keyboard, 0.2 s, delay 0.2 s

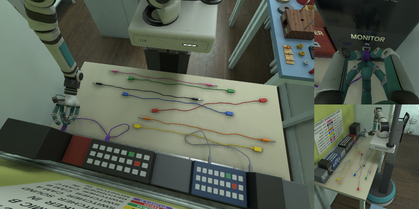R -528 677 219, -21 40 -89, -59 67 45, 21, tips 0 -28 146, 27 -9 147, 2 6 144, 12 -17 93, -9 -2 144. Base. Camera 735, -6 91 41, 100 7 0

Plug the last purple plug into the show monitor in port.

> d1 w9 middle -1 0 0
